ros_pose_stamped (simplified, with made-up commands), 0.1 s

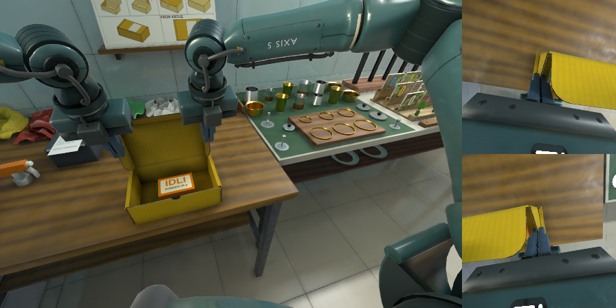R 495 -103 169, 27 1 -96, 1 -100 0, 2. L 502 96 170, 27 -2 -96, -8 -100 0, 2. Base. Camera 110 -28 438, 72 -25 -64, -33 -95 0
right_pose: {position: {x: 0.4947, y: -0.1025, z: 0.1687}, orientation: {x: -0.991, y: -0.005, z: -0.134, w: 0.003}}
right_gripper: {position: 0.0016}
left_pose: {position: {x: 0.5020, y: 0.0964, z: 0.1696}, orientation: {x: 0.990, y: -0.039, z: 0.135, w: 0.003}}
left_gripper: {position: 0.0015}
base: {forward: 0.0000, left: 0.0000, turn_left: 0.000}

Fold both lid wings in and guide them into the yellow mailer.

right_pose: {position: {x: 0.4922, y: -0.0970, z: 0.1639}, orientation: {x: -0.984, y: 0.049, z: -0.170, w: -0.001}}
right_gripper: {position: 0.0000}
left_pose: {position: {x: 0.4990, y: 0.0938, z: 0.1658}, orientation: {x: 0.984, y: 0.015, z: 0.176, w: 0.004}}
left_gripper: {position: 0.0000}
